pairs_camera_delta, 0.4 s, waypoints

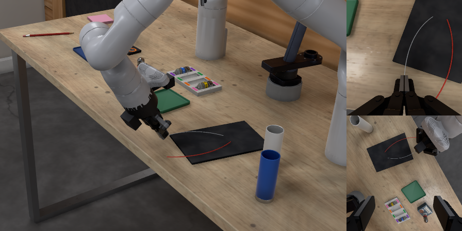R 20 -260 1279, 5 91 41, -100 7 -3, 85. L -29 36 1335, 37 56 74, 66 40 -63, 0. Camera 731, 4 -87 -49

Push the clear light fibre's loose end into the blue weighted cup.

R: position x=+0 y=+0 z=+0 | L: position x=+16 y=-66 z=-61 rotation rx=-3.0 ry=+1.7 rz=+12.9 grip=+1
